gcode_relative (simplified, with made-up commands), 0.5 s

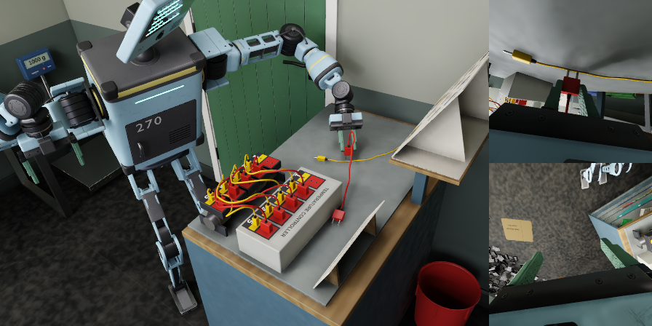R 321 -367 310, 0 0 -100, 0 100 0, 110. L 482 517 55, 65 -44 -62, 56 83 0, 31. Base. Camera 1362 -342 936, -71 36 -60, 52 85 -11

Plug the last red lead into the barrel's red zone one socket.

T2 G91 G1 X22.3 Y-27.1 Z66.4 A0.9 B1.0 C0.0 S17.7
